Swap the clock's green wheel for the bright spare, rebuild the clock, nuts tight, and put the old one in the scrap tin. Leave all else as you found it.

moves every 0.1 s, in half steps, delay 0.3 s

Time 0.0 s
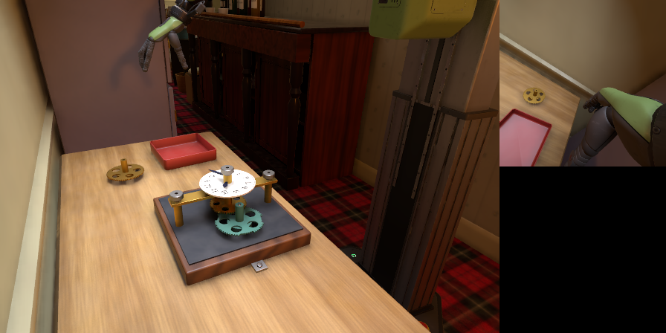C527 R436542506500600500406500465096t515488623i521606624m504606625r487607622e504439531

hold
R500494500
R500480500e500482500
R500462500e500464500
R500448498e502450500
R502444498e503450504
R502446500e503450504
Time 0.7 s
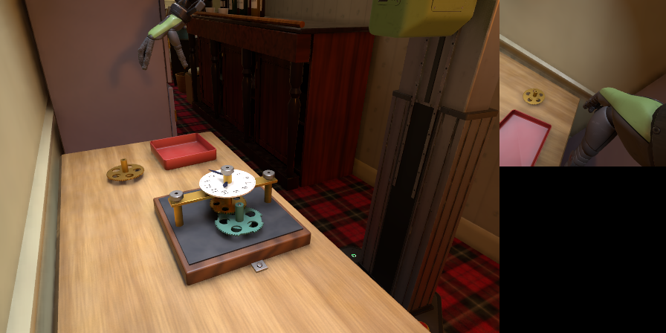C527 R435539506500600500406500465096t515488623i521606624m504606625r487607622e504438532

R502456500e500454500
R502472500e497466496
R500488500
hold
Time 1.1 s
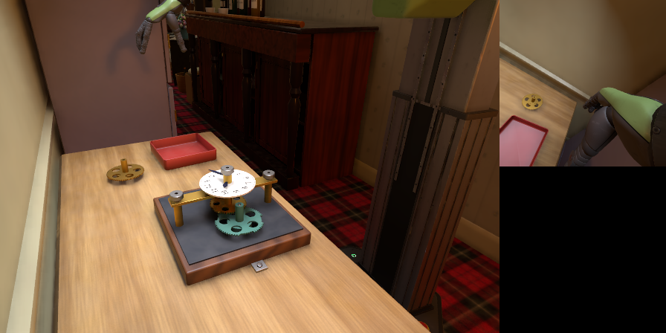C527 R435528506500600499406500465096t515488623i521606624m504606625r487607622e504428532

hold
hold
hold
R500498498
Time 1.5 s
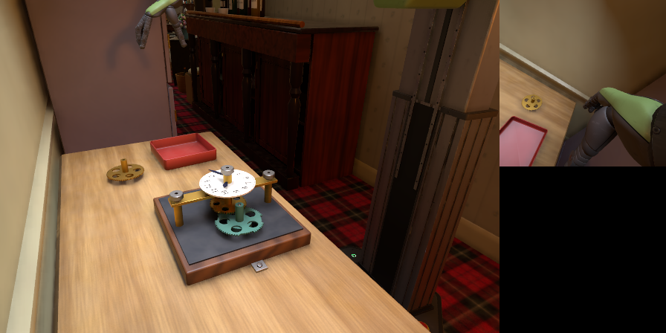C527 R436526506500600500406500465096t515488623i521606624m504606625r487607622e504423531

Ri499500500m500490500r500497501
Ri497500500m500466493r500476499
Ri495500500m501445471r501442481
Ri495500500m502450457r502439455
Rm502471461r503460449
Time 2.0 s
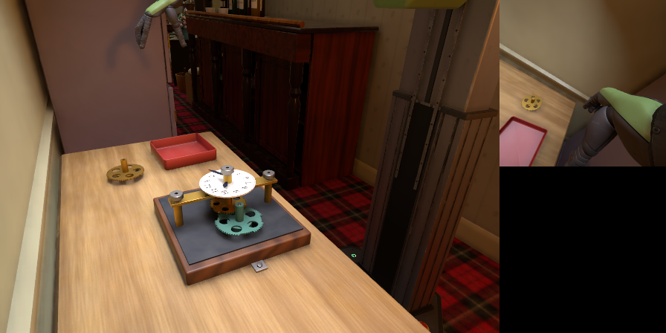C527 R436526506500600500406500465096t515488623i521606624m504605625r487606622e504423531

Rm501491479
Rm501497492r501499484
Rm500500494r500501494
hold
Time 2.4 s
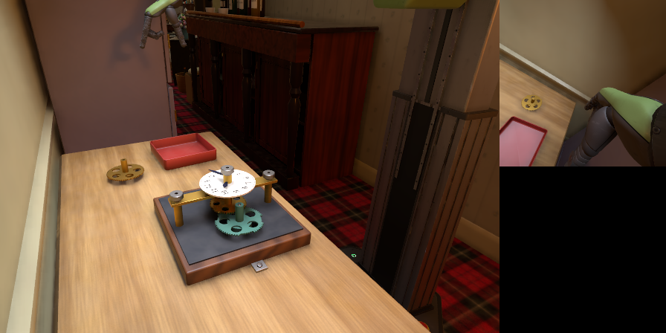C527 R435526506500600500406500465072t515488623i516605624m506546586r489541583e504423531

hold
hold
hold
hold
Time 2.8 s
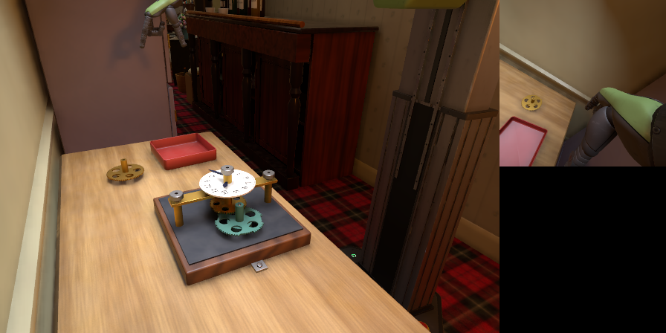C527 R435526506500600500406500465072t515488623i515605624m506544575r490540567e504423531

R508502499503496504500t500502500i500496501
R518502498507490509500t500510502i500485502
R531504496511484511500t500512501i500483501
R541504495512480514500t500515501i500486501
R551508494513476510500t500511500i500489500
R555512495510476501500t500512500i500488500
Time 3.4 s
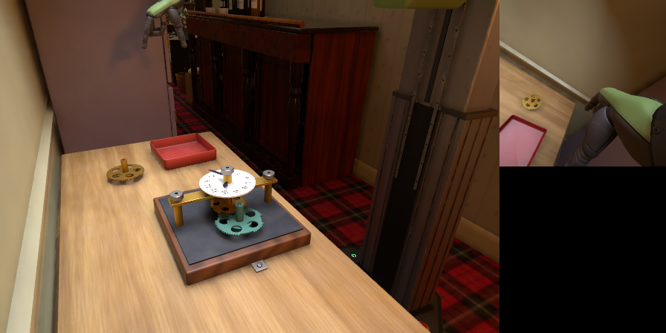C527 R437526506497600502407498462066t515491624i515600625m506544574r490541566e504423532

R539516495500488486500t500512500i500489500
R518516500489502476500t500511500i500496500
R505504527478518483500t500510500i500495500
R499490554470528496500t500509499i501487498m500500499r500500499
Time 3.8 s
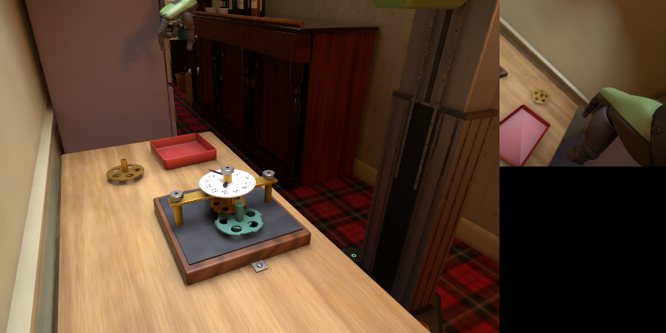C527 R446528505490599509415496448041t515507625i515582626m506544574r490541566e507421537

R503484571463532505500t500499500i500496500m500499500
R509488572461530507500t500506499i500493499
R514498560461528507500t500500501i499505500m500500501
R514506546461528507500t500501500i499503500r500500501
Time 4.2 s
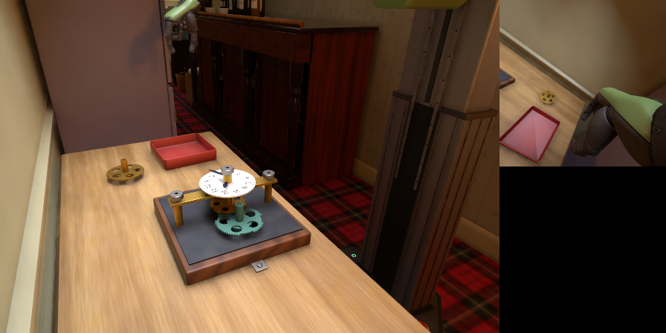C527 R449529509500600496410498456024t515519624i515573625m506544574r490541566e510425547

R518512533461526509500
R522516521460526511500
R524518503460524513500
R522518483462524515500
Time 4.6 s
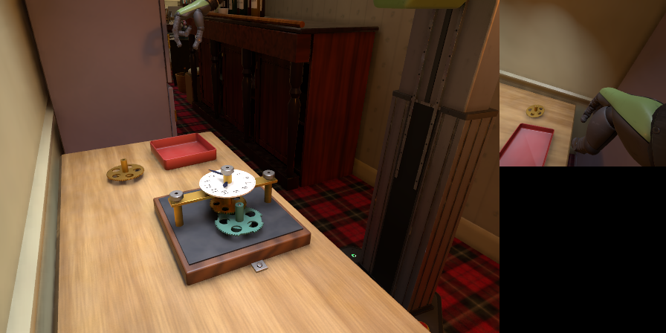C527 R451527521491595469404484479021t515521625i515571625m506543575r490541566e525439572

R521512460465524518500
R518506442467522518500
R513502429465514520500
R511500429467504520500
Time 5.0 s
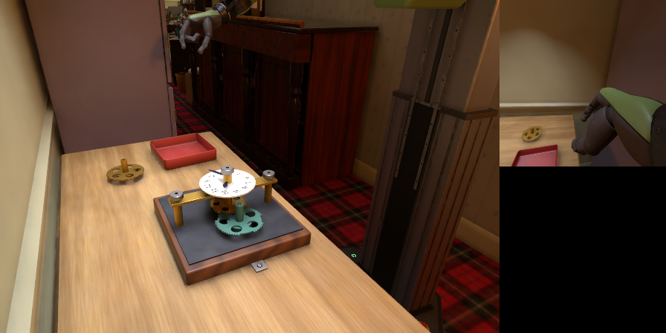C527 R454530522476581447404473502023t515520624i515573625m506544575r490541566e543466585

R513500449494498515500
R519500474525496511500
R524500489540504505500
R527502493538514501500
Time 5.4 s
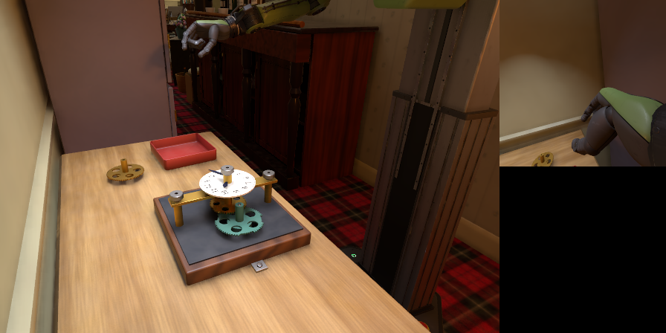C527 R457530508460562433409463519023t515520624i515573625m506544575r490541566e556499579

R529502494531520496500
R531504494525522493500
R531506496520524488500
R531506496518526486500
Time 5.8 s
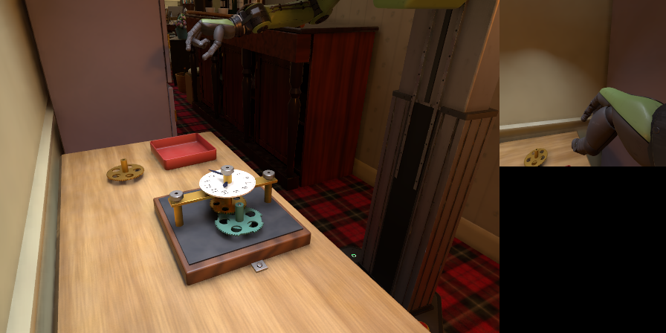C527 R461531505455573449412455513023t515520624i515573625m506544575r490541566e558503577

R531508494516524482500
R531510494517520478500
R531514492519518474500
R531518494520514468500
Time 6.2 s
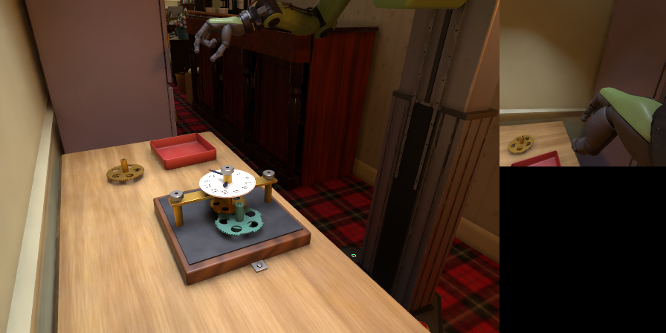C527 R467532505454583468412459522023t515520624i515573625m506544575r490541566e562516569

R529528492521508462500
R527538493521504460500
R519544494517500462500
R510544497512500465500
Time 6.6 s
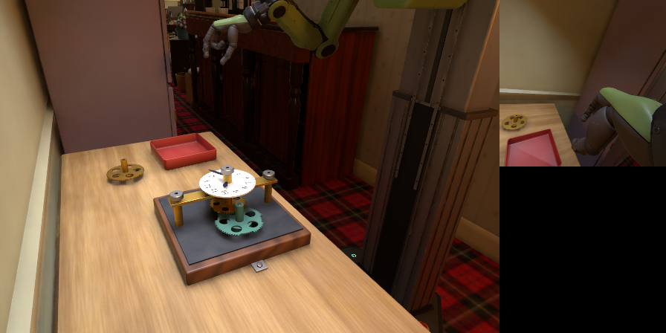C527 R474535504466593485409471529023t515520624i515573625m506544575r490541566e561530552

R504538499509500475500
R500528498506498483500
R500514500
hold
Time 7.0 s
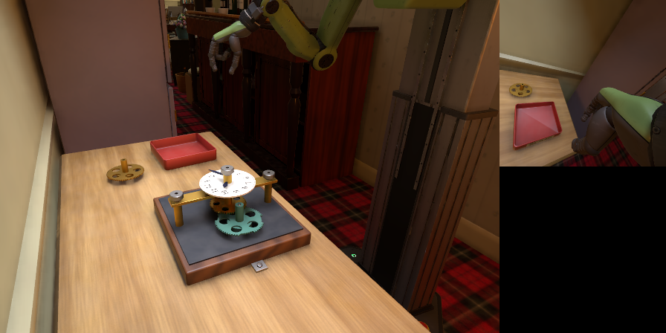C527 R479543504492600497404493528023t515520624i515573625m506544575r490541566e557536538

hold
hold
B500500502
B500500507
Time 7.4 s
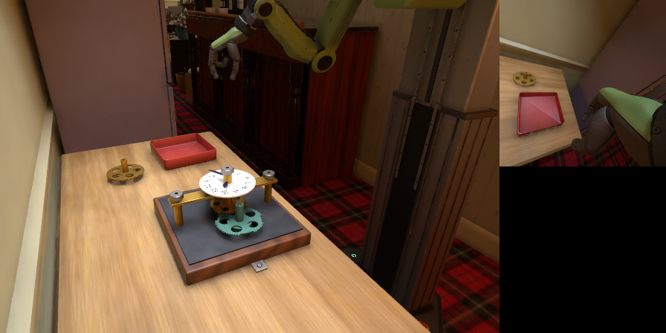C527 R480547503499600500404499527023t515520624i515573625m506544575r490541566e555537535

B500500514
B500500523
R500500498500500498500 B500500531
B500500538
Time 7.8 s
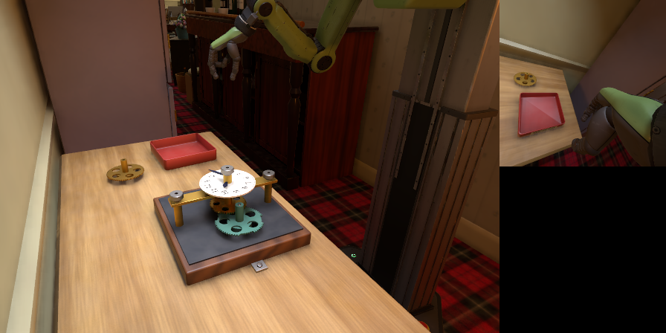C527 R479547502499600500403499526023t515520624i515573625m506544575r490541566e555537534

R498500498 B500500544
B500500551
B500500558
R500500498 B500500564
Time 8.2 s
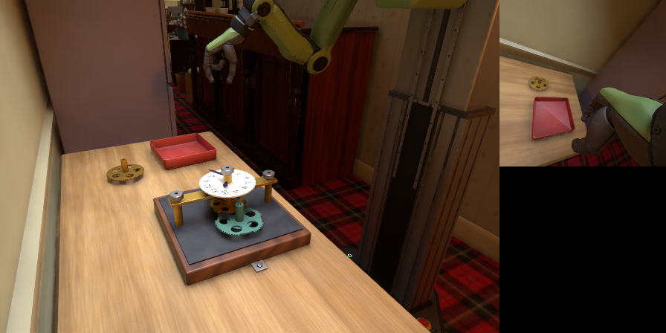C527 R477547490500600500401500517023t515520624i515573625m506544575r490541566e550537529

B500500569
B500500573
B500500577
B500500581
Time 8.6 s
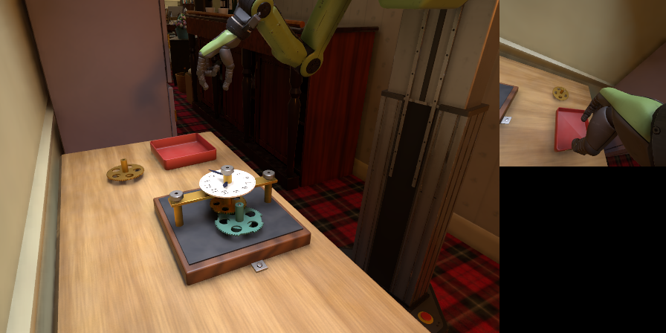C527 R476547468500600500400500500023t515520624i515573625m506544575r490541566e541537519

B500500584
B500500587
B500500587
B500500589
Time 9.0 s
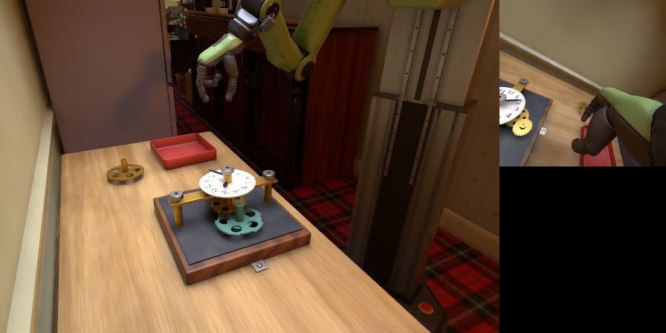C527 R481547438500600500403500477023t515520624i515573625m506544575r490541566e533537504

B500500589
R502498498 B500500588
B500500586
B500500584
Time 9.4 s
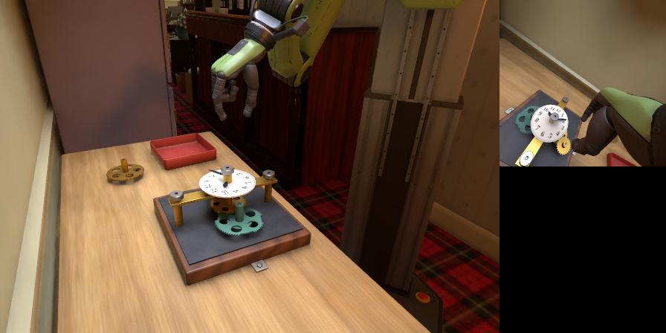C527 R493547407500600500411500454023t515520624i515573625m506544575r490541566e528537484

R500500500 B500500581
B500500578
B500500575
B500500569
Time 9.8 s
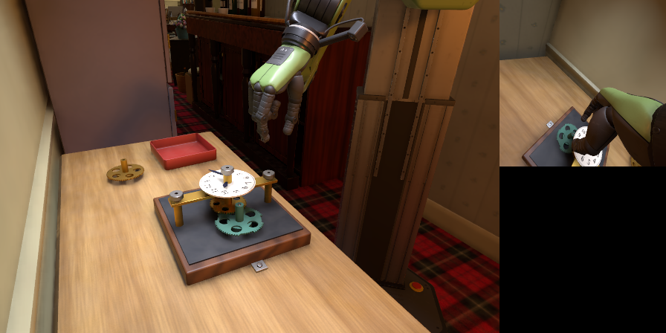C527 R513547381500600500425500433023t515520624i515573625m506544575r490541566e528537464

B500500564
B500500558
R500500502 B500500552
B500500545
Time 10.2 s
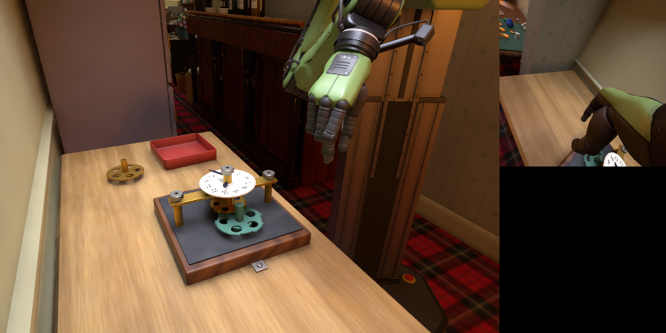C527 R534547363500600500441500419023t515520624i515573625m506544575r490541566e531537447

B500500538
B500500531
B500500523
B500500515
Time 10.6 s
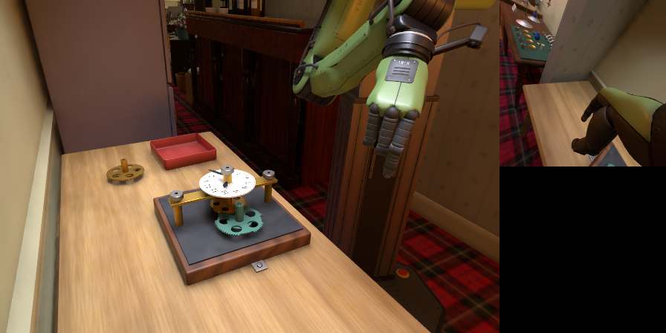C527 R550547354500600500453500412023t515520624i515573625m506544575r490541566e536537435

R498500502 B500500508
B505500502
B518500500
B534500499
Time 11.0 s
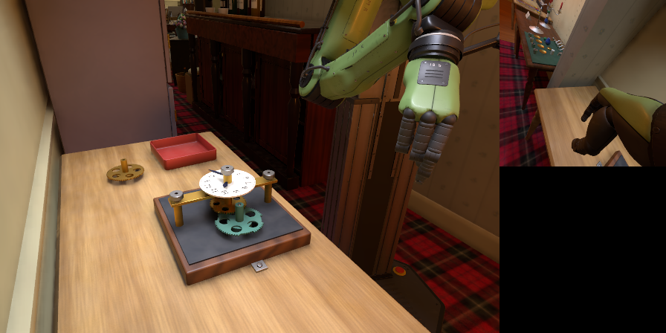C527 R558547351500600500459500409023t515520624i515573625m506544575r490541566e539537430

B548500499
B557500500
B560500500
B557500500
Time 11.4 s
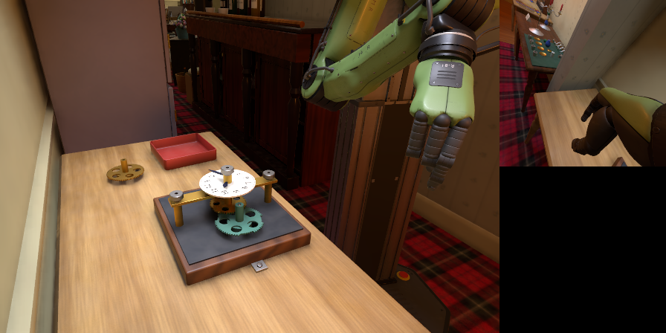C527 R559547343500600499459499409023t515520624i515573625m506544575r490541566e540537424

B548500499
B535500500
B518500500
B505500497
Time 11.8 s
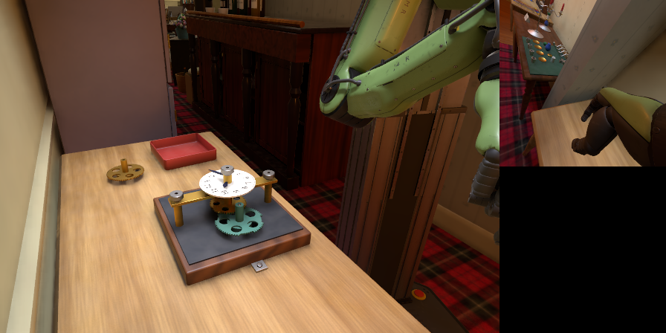C527 R564547318500600500459500409023t515520624i515573625m506544575r490541566e545537400

B499500489
B499500478
B500500467
B500500457
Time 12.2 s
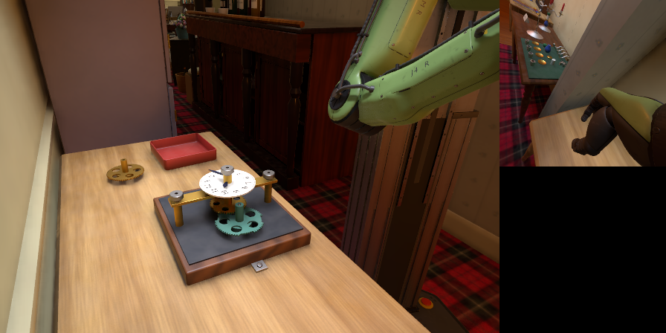C527 R565547312500600500458500409023t515520624i515573625m506544575r490541566e547537391

B500500447
R498498504 B500500438
R497498506498502500500 B500500431
B500500425
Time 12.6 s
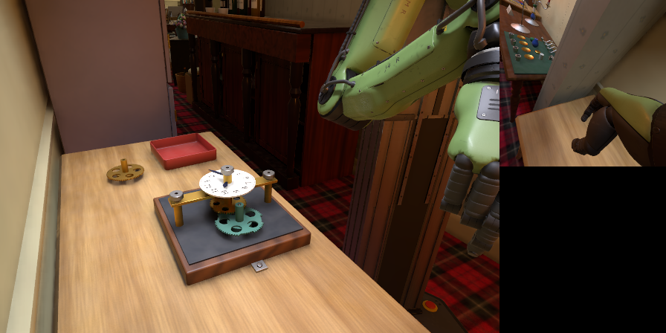C527 R553547317500600500449500414023t515520624i515573625m506544575r490541566e543537397

R500502500500500500500 B500500421
B500500418
B500500416
B500500416
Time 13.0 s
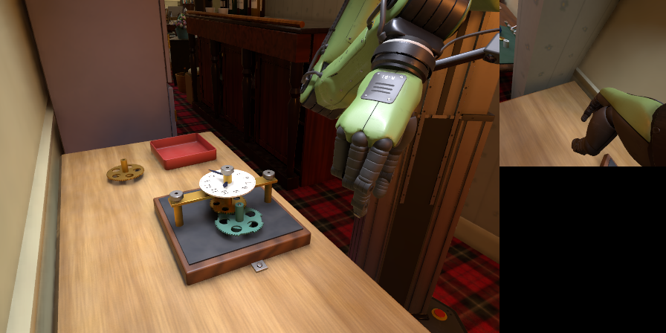C527 R531547333500600499432499426023t515520624i515573625m506544575r490541566e537537413

B500500417
B500500421
B500500425
R500498500 B500500431
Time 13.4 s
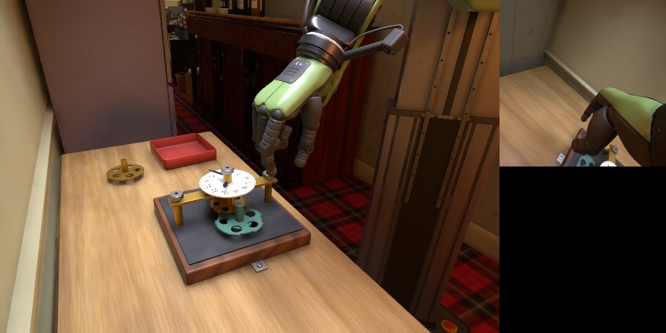C527 R509547356500600500417500444023t515520624i515573625m506544575r490541566e534537432

B500500438
B500500447
R500500498 B500500456
B500500466
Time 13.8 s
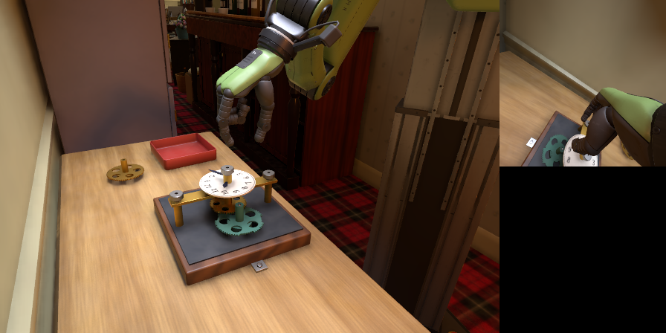C527 R495547381500600500407500463023t515520624i515573625m506544575r490541566e536537449

B500500476
R500500498 B500500488
hold
hold
